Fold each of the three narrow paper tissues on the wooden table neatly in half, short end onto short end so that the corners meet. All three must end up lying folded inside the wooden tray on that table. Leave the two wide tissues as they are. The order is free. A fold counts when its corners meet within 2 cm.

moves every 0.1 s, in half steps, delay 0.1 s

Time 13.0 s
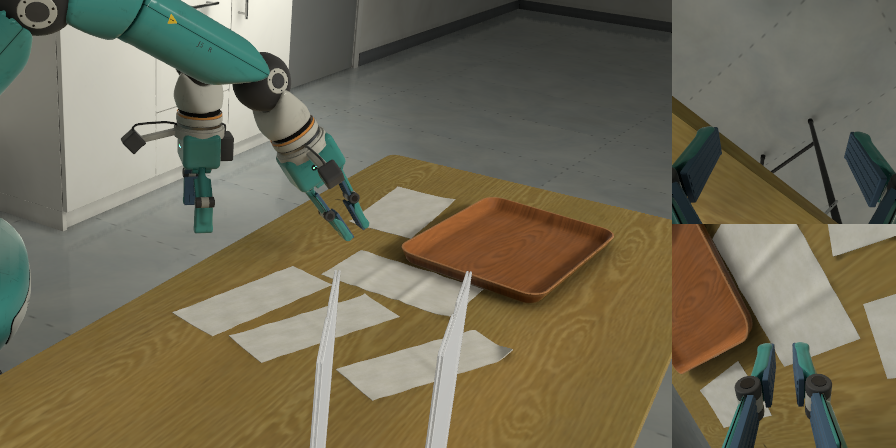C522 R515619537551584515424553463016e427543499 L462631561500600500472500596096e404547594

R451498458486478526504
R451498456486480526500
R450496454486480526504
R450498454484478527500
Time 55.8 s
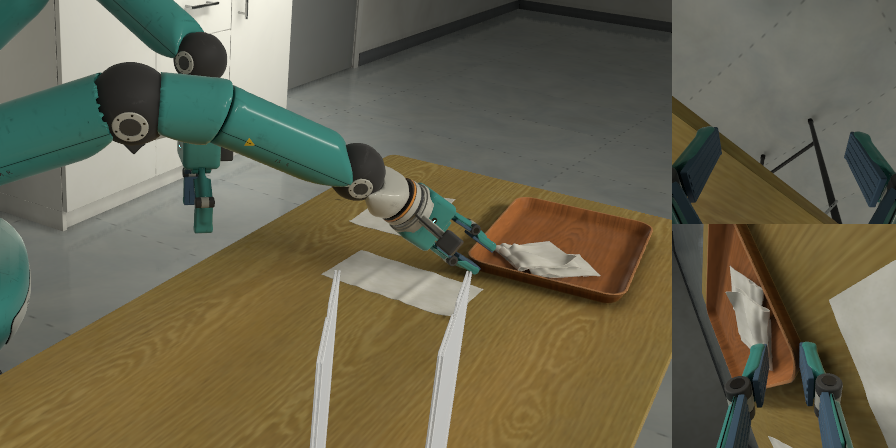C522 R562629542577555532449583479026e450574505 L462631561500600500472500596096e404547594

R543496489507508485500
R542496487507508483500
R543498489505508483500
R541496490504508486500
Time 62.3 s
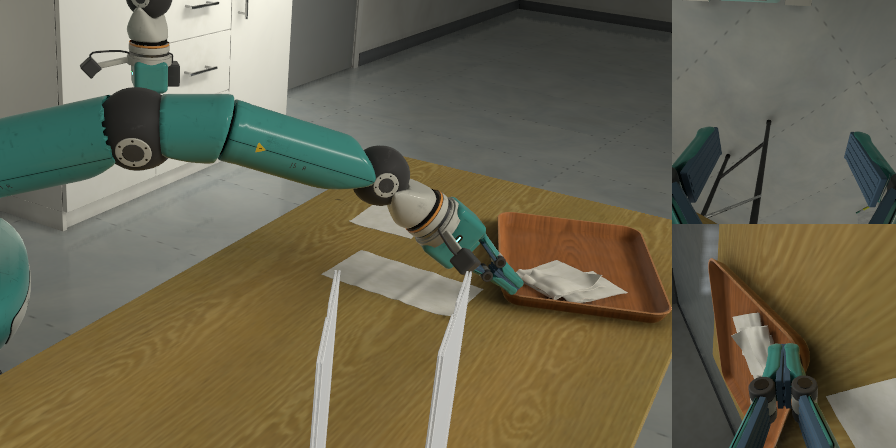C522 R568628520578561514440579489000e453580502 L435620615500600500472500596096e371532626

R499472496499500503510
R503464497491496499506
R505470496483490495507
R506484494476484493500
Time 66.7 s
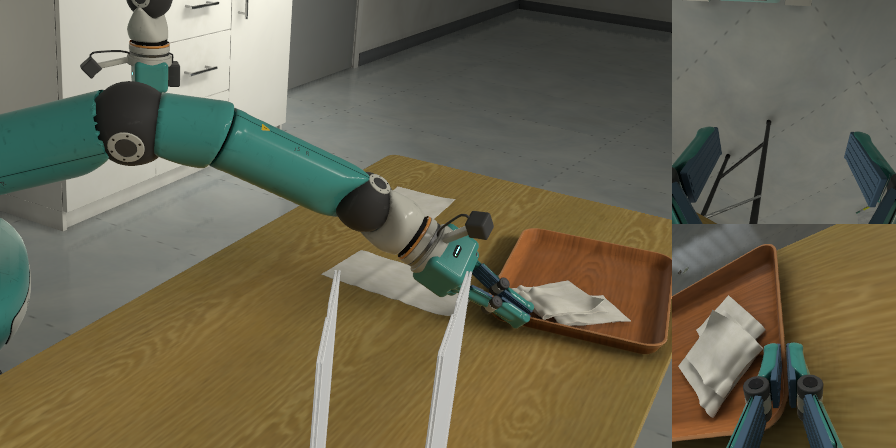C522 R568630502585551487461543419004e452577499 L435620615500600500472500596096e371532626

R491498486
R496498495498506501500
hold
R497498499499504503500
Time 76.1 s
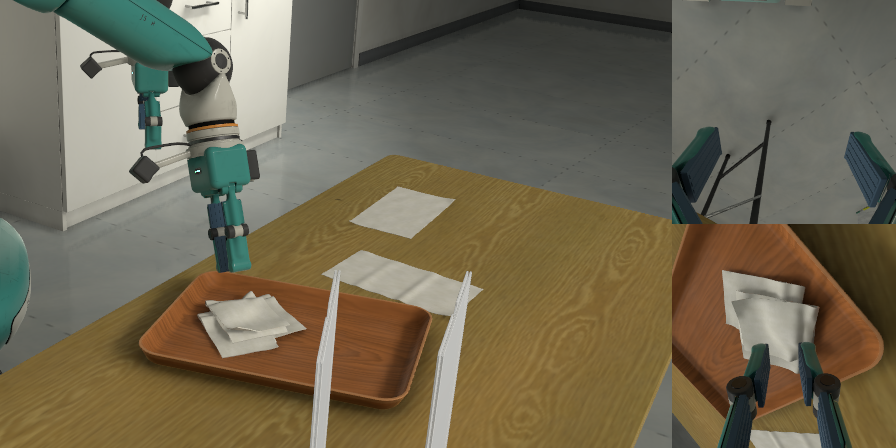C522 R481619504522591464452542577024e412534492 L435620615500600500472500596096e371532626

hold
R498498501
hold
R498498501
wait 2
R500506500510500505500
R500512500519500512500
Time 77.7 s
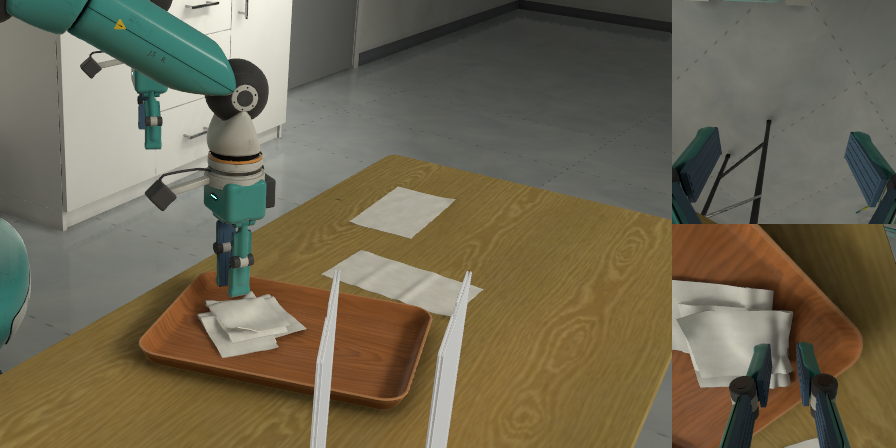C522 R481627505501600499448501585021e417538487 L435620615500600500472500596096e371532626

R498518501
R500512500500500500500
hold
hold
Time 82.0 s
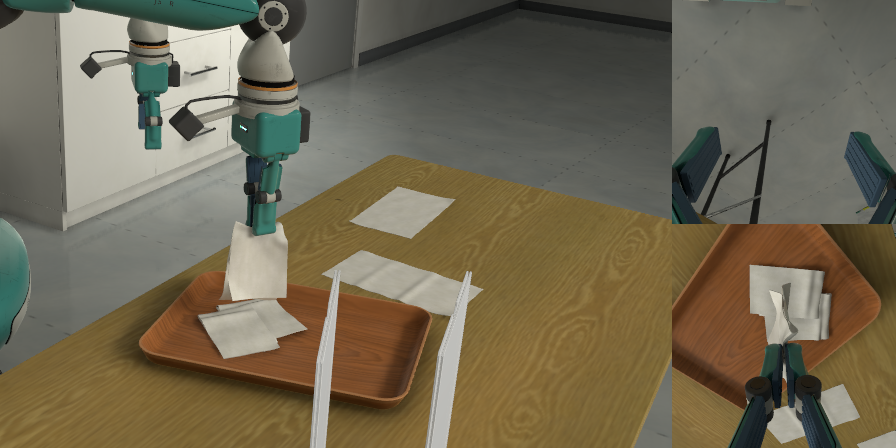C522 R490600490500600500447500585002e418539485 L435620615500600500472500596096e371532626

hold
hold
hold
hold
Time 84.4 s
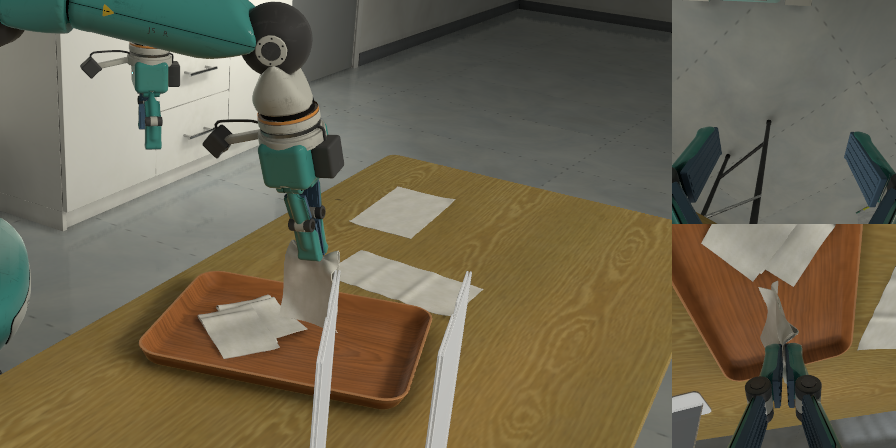C522 R505603481522597511539481590002e420543480 L435620615500600500472500596096e371532626

R517502488506534494500
R517502488509534495500
R519500487509534495500
R519500487506534494500
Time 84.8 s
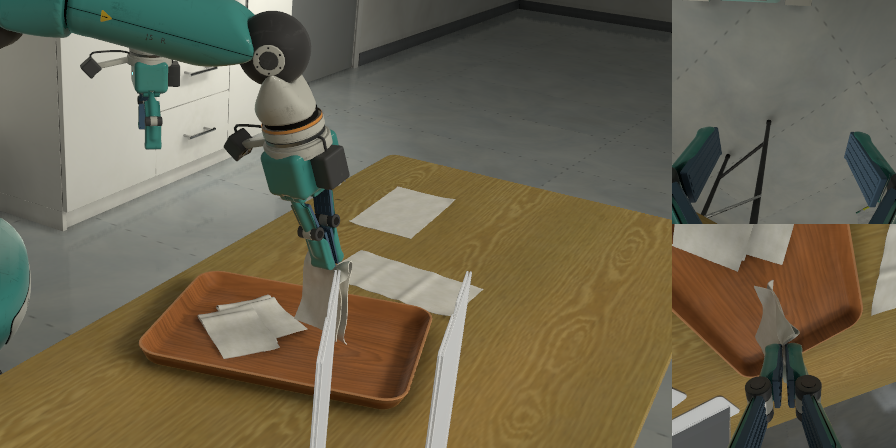C522 R509604478529595510560474575002e420543479 L435620615500600500472500596096e371532626

R517500488506534494500
R517500488509534495500
R517500488509534495500
R519500487506534494500
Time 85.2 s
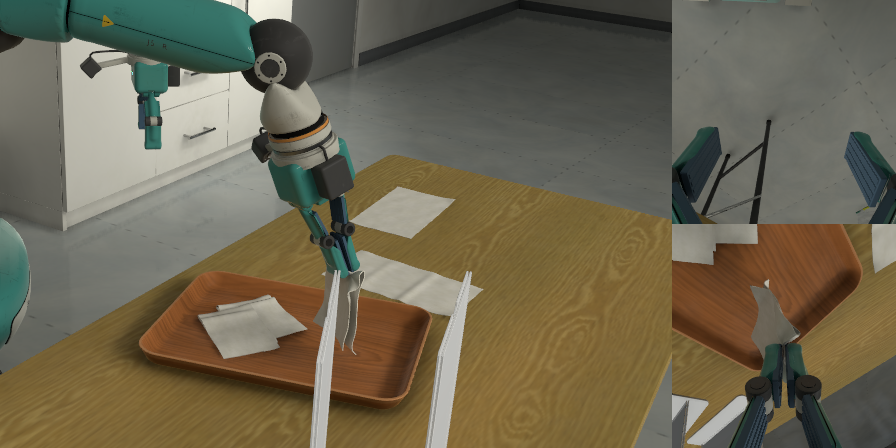C522 R513605475535593507576467555002e421544478 L435620615500600500472500596096e371532626

R517500488506534494500
R517500488508534493500
R517500488509536495500
R519500487507536495500
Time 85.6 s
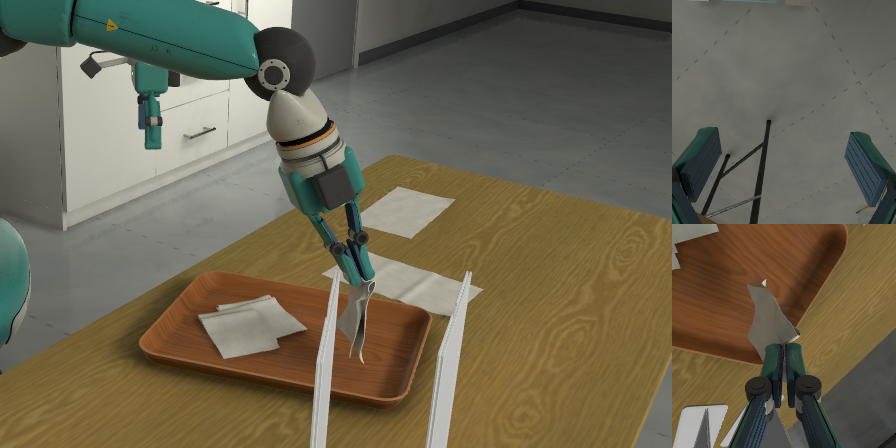C522 R517605472541591501587460528002e422545478 L435620615500600500472500596096e371532626

R519500487506534494500
R517500488506534494500
R516500486509534495500
R517500488509534495500
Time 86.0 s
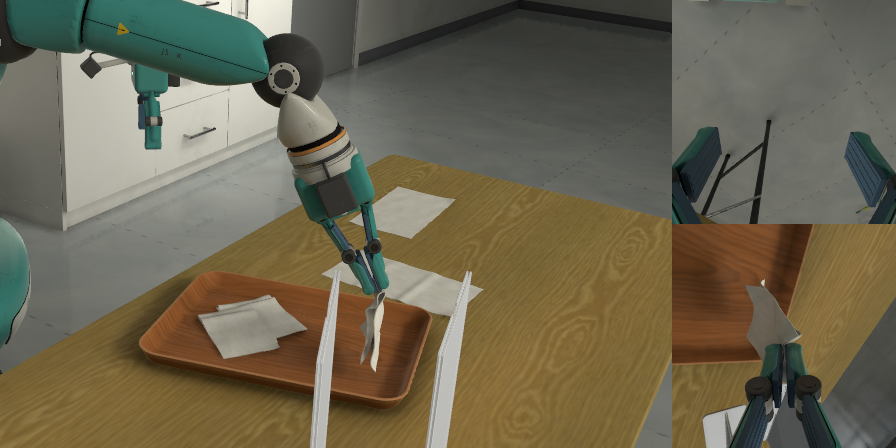C522 R521606469544590495590456502002e424547479 L435620615500600500472500596096e371532626

R517500488506534494500
R514500491504528494500
R510498492505522496500
R504498494
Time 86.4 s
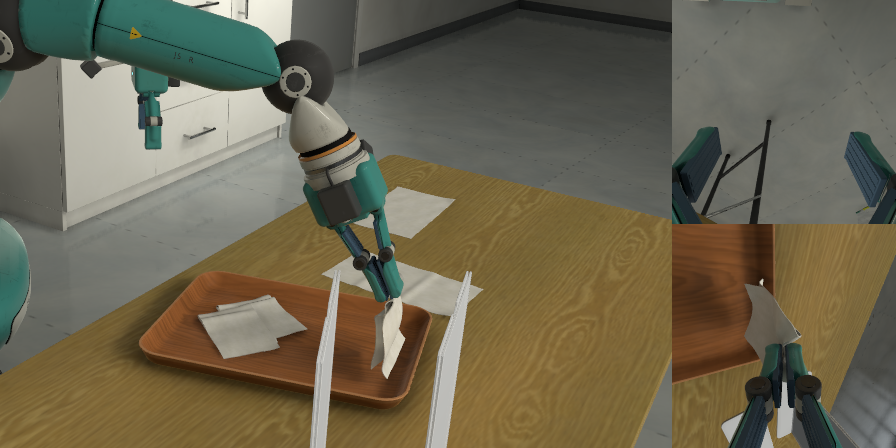C522 R524606467546588489586453482002e426548479 L435620615500600500472500596096e371532626

R501498497500504500500
R500498500
hold
hold
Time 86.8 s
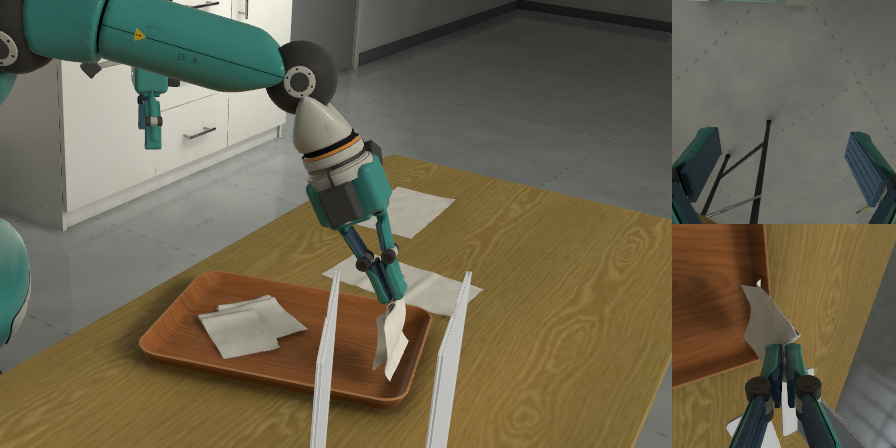C522 R525607467545588488586453478002e427548480 L435620615500600500472500596096e371532626

hold
hold
hold
R501506504490506501500
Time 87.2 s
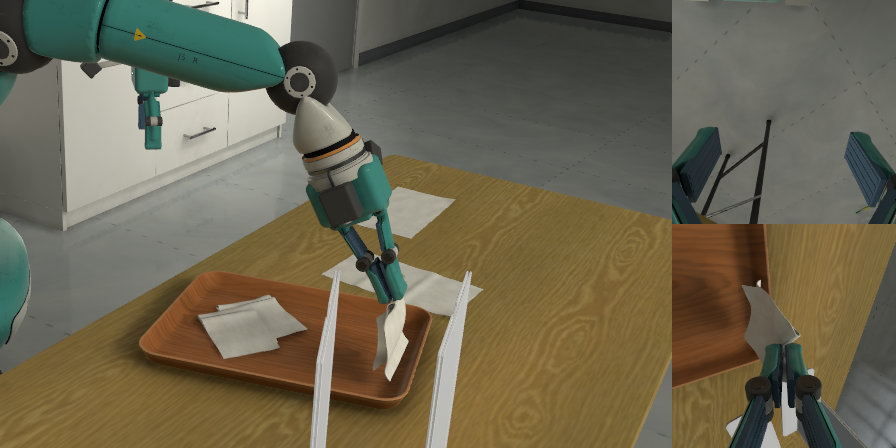C522 R525607467545588488586453479002e427548480 L435620615500600500472500596096e371532626

R505516509479512505500
R505524513473514507500
R498524513475514507500
R479514512484510503500
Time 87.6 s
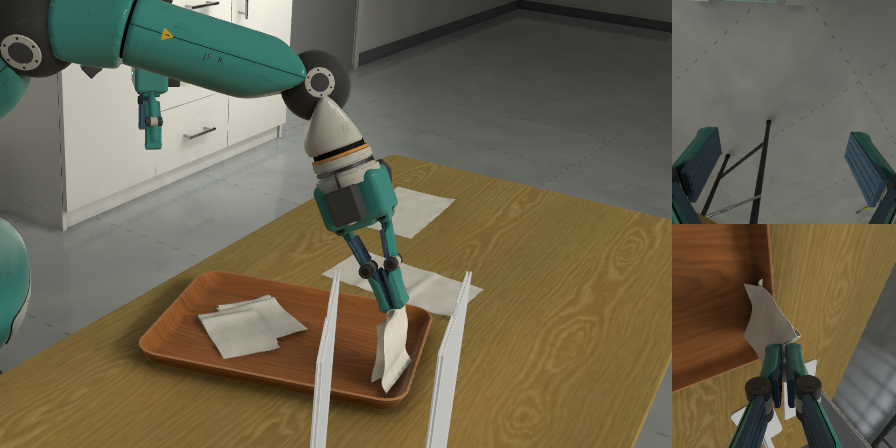C522 R526611469540587471586453479002e431550484 L435620615500600500472500596096e371532626

R460506512
R449506512 L497496499
R446510510
R449516512
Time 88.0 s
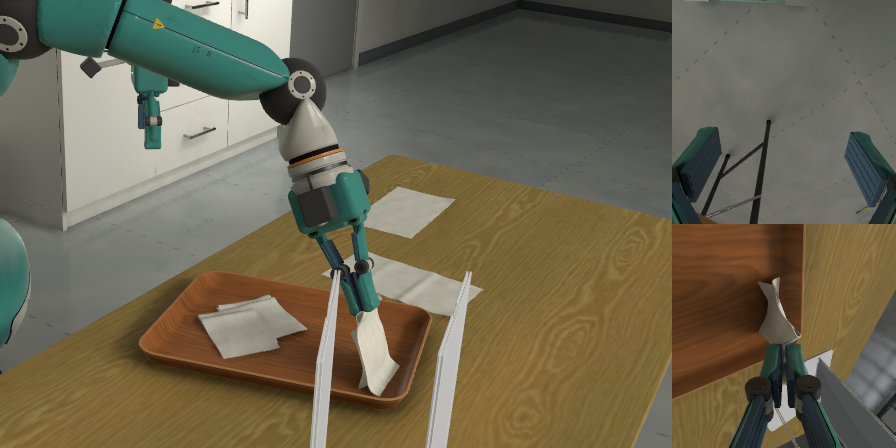C522 R516614472539586466586453478002e424544484 L435620615500600500472500596096e371532626

R453518512
R470510506
R490502501
hold
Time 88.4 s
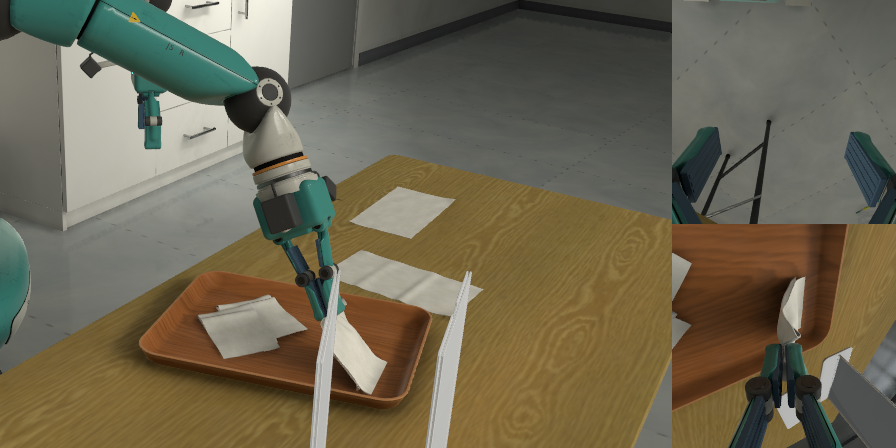C522 R509617474539586466585453478002e420542483 L435620615500600500472500596096e371532626

R500498500
hold
hold
hold
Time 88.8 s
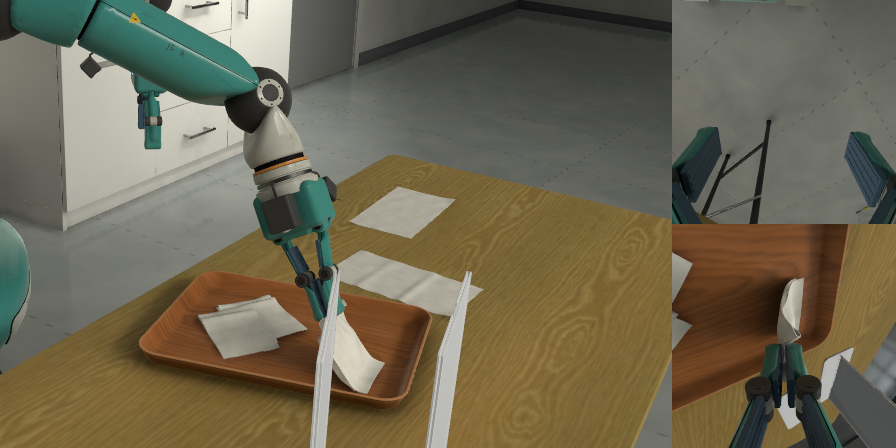C522 R509617474538586466586453478002e420542483 L435620615500600500472500596096e371532626

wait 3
R478512504
R457526509
R449532512
R452534513
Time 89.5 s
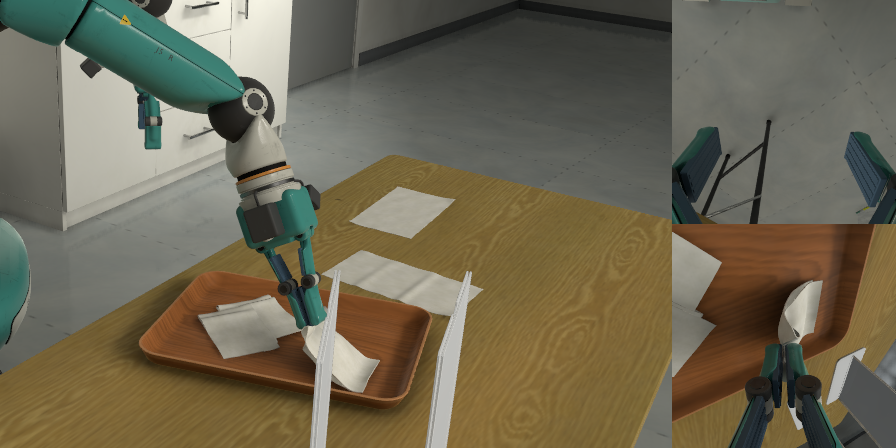C522 R503621475538586466586453478002e418540483 L435620615500600500472500596096e371532626

R459532510
R468528507
R482514502500500500500
R494502502
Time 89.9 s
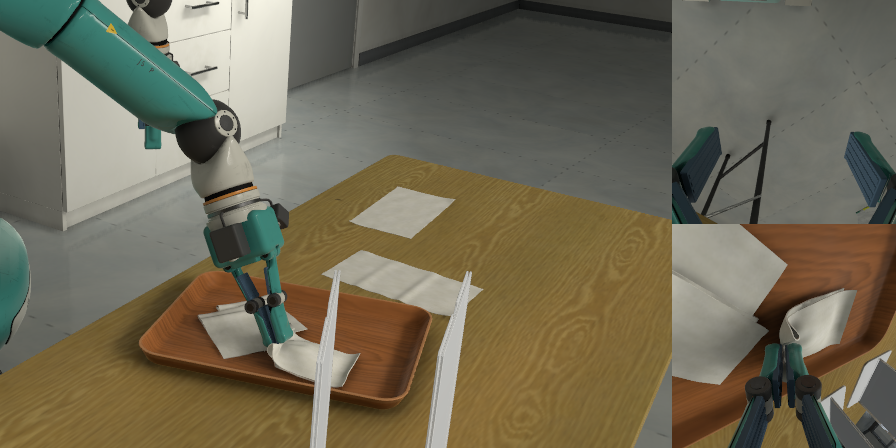C522 R495628477539586466586453479002e415538482 L435620615500600500472500596096e371532626

R498498501
hold
R498498501500500500514
hold
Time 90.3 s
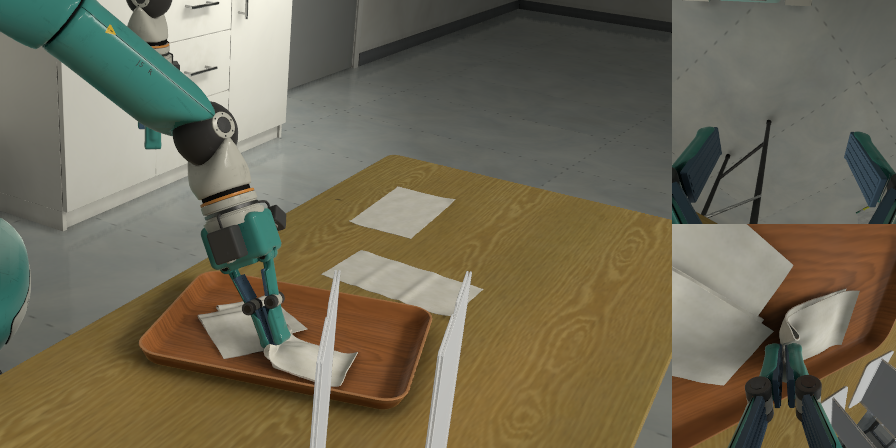C522 R495628477539586466586453479003e415538482 L435620615500600500472500596096e371532626

hold
hold
hold
hold
R491478505
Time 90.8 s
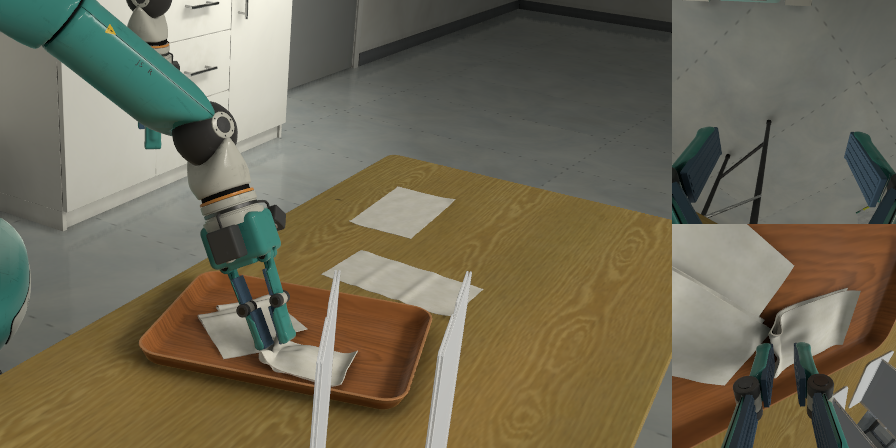C522 R495628477539586466586453479016e415538482 L435620615500600500472500596096e371532626

R482458515500498500506
R475456526499492503500
R476464528498486505500
R484478521496476508500
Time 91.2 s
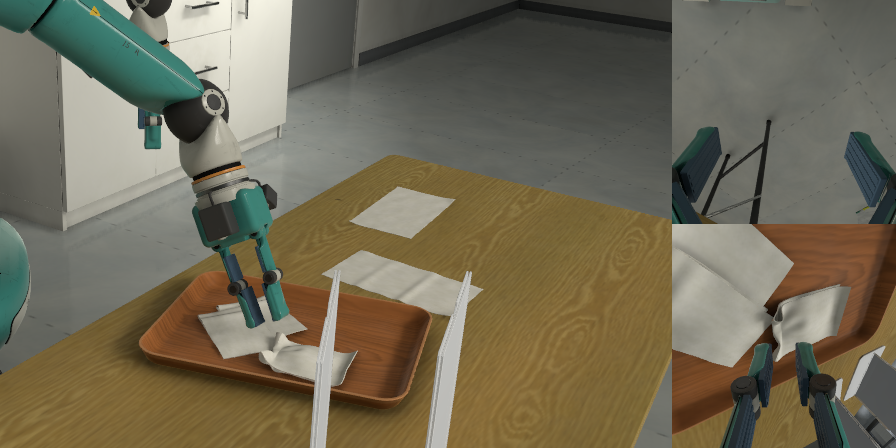C522 R492622481539586466586453481022e409535483 L435620615500600500472500596096e371532626

R491490512497468510500
R494498506497466510500
R496498506495464510500
R494496508495464510500
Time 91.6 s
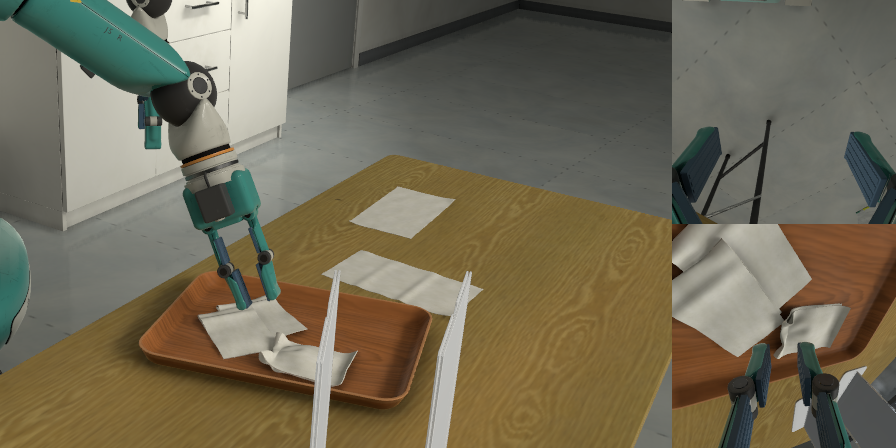C522 R489619484540587473591459502022e405534482 L435620615500600500472500596096e371532626

R494496508497464510500
R494498508497464510500
R494498508495464510500
R494498508495464510500
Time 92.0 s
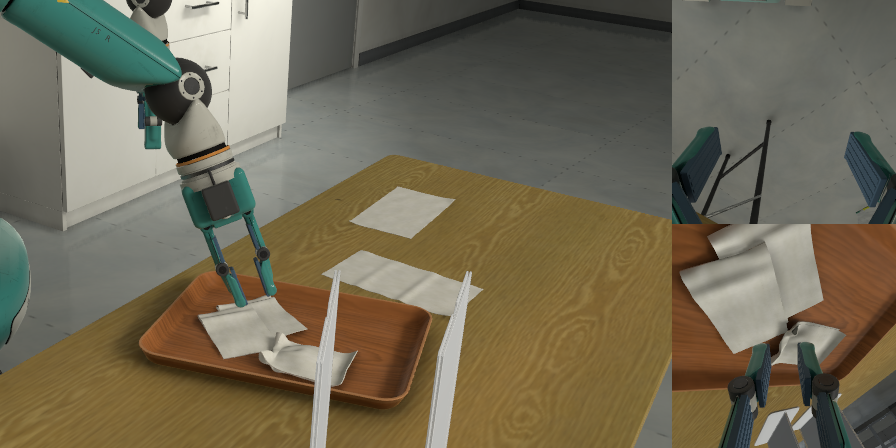C522 R488619486540590481590466529022e403533481 L435620615500600500472500596096e371532626

R495498510495464510500
R493498511495464510500
R493500511495464510500
R493500509497466510500
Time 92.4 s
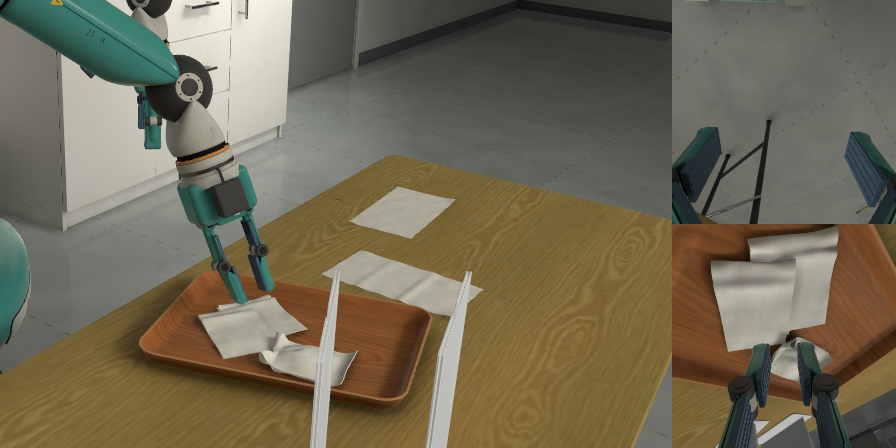C522 R487619488537592489580475554022e403533481 L435620615500600500472500596096e371532626

R493500509497466510500
R494500508495464510500
R495500510495464510500
R493500511495464510500
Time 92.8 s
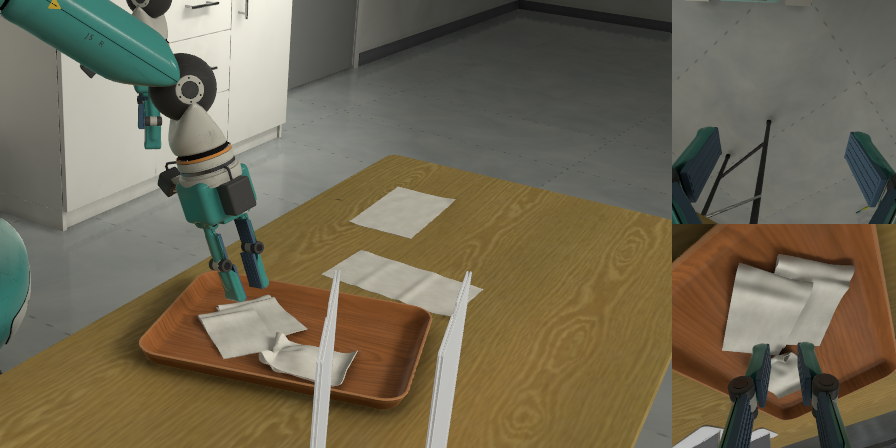C522 R486620490532595495565482574022e403533480 L435620615500600500472500596096e371532626

R493500509494464508500
R493500509495464510500
R493500509495464510500
R493500511497464510500
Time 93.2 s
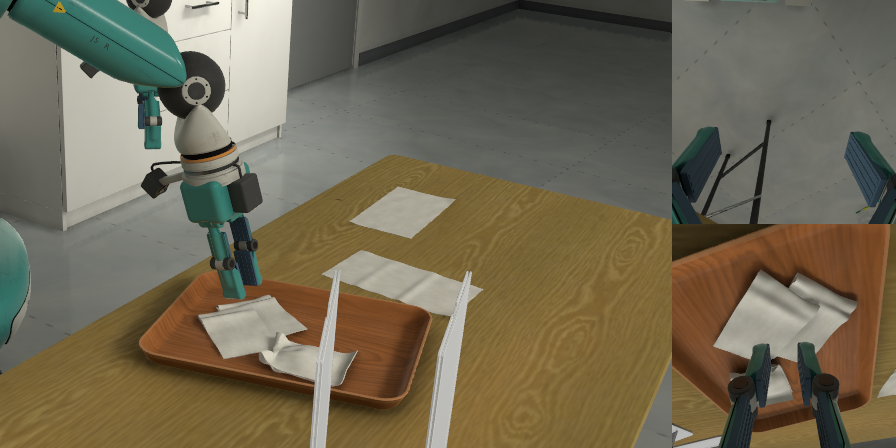C522 R484620492525597499543489590022e405534481 L435620615500600500472500596096e371532626

R493500511497464510500
R493500509495464510500
R493500509495464510500
R493500509495464510500
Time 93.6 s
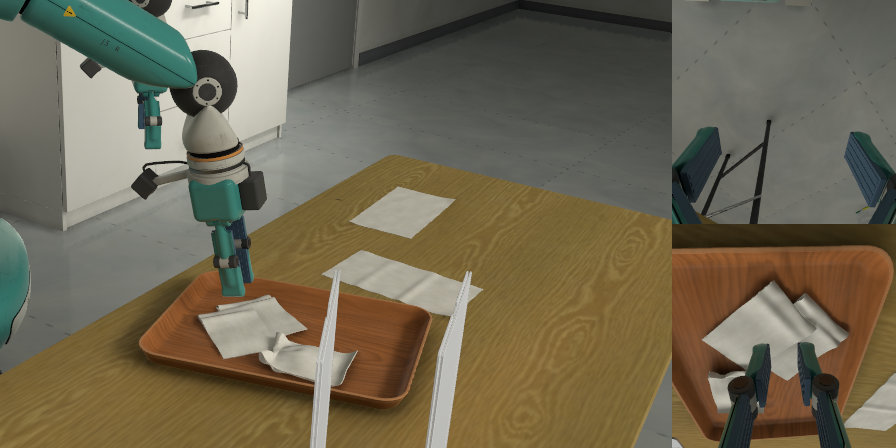C522 R483621495518598502517495598022e408535481 L435620615500600500472500596096e371532626

R493498509495466510500
R493500509497466510500
R493500511497464510500
R493500509495464510500
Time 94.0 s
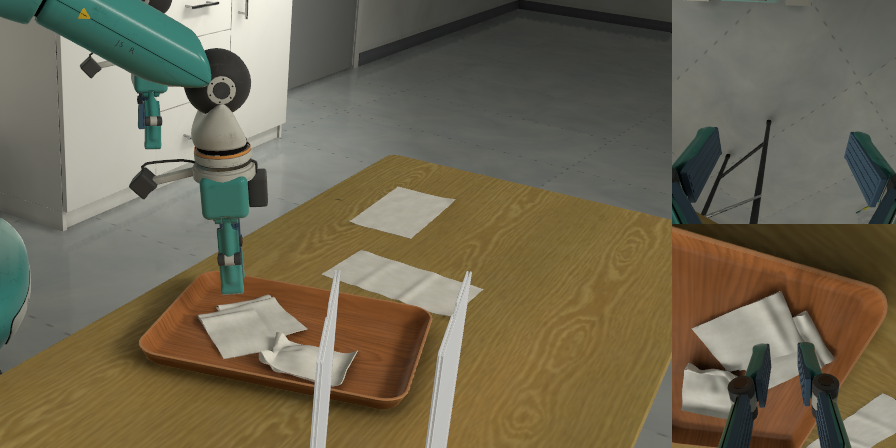C522 R481621497509600503490498599022e411536482 L435620615500600500472500596096e371532626

R493500509494466508500
R494498506496470508500
R496498506498478507500
R497498503499488503500
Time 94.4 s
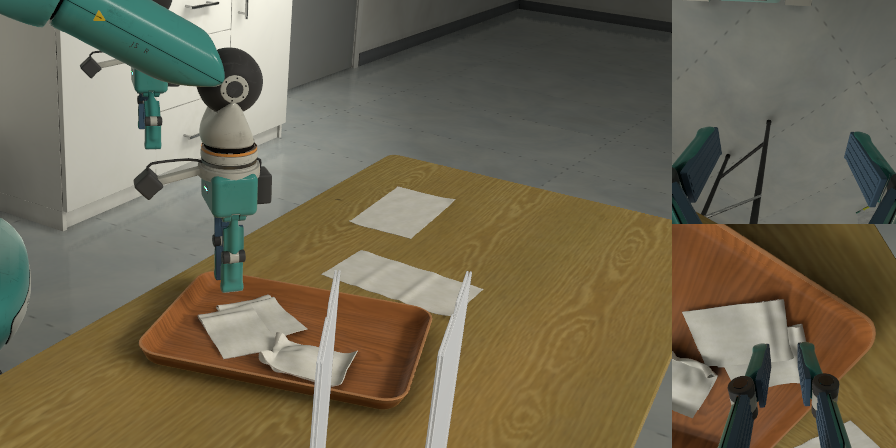C522 R480622499502600501465500593022e413537484 L435620615500600500472500596096e371532626

hold
R500498500500500500500
hold
R497500499
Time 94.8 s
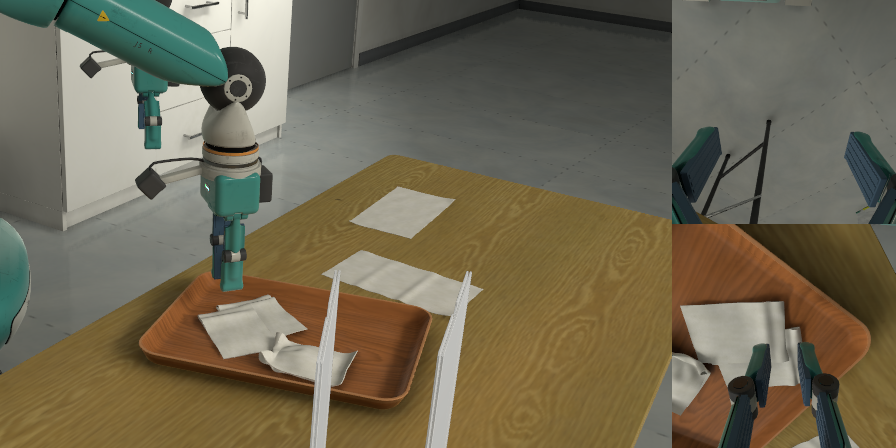C522 R480622499500600500459500591022e414537484 L435620615500600500472500596096e371532626

R489514493
R481528490500500500497
R481534490
R487532492
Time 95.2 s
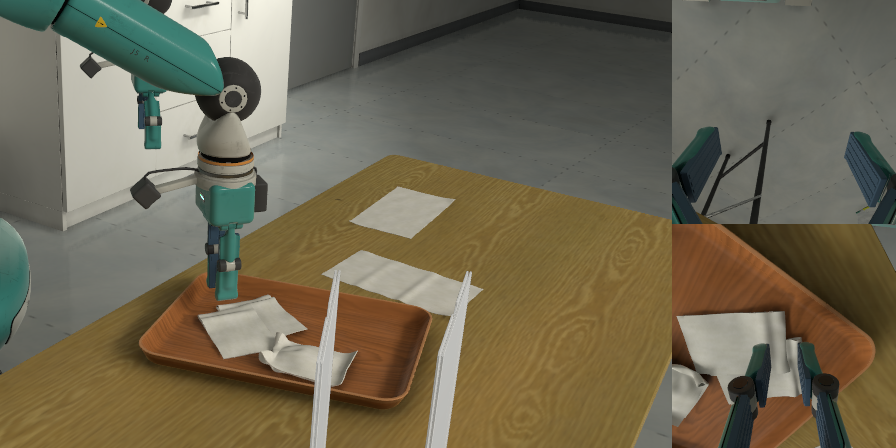C522 R477626498500600500459500591020e414538483 L435620615500600500472500596096e371532626

R492526496
R497516499500500500495
R499506498
R501500496500502500494
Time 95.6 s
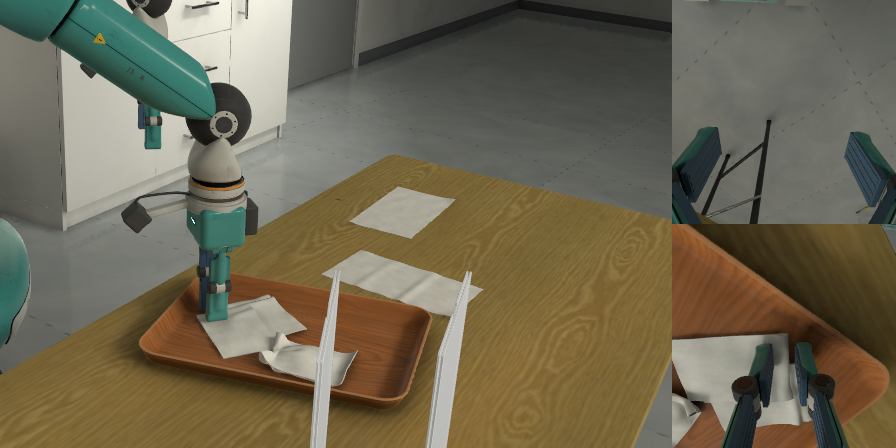C522 R476632497500600500459500591015e415538483 L435620615500600500472500596096e371532626

R502500493
R504498492500500500495
R502498495
R502498495
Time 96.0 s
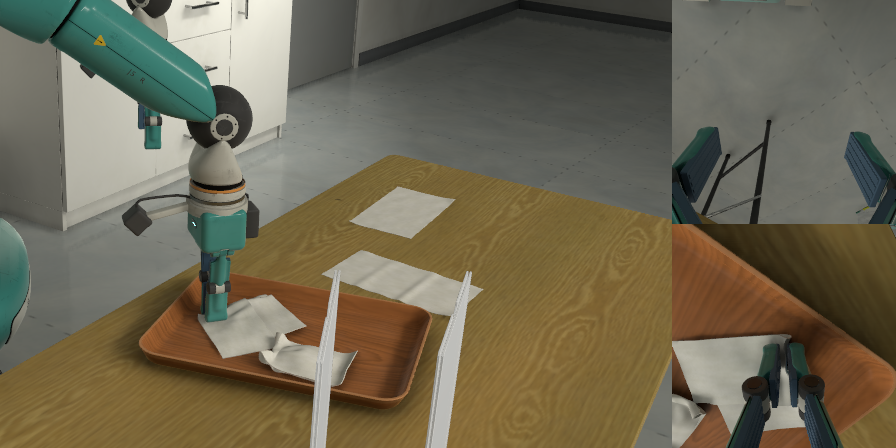C522 R477632496500600500460500592002e415538482 L435620615500600500472500596096e371532626

hold
R499496498
hold
R500494500
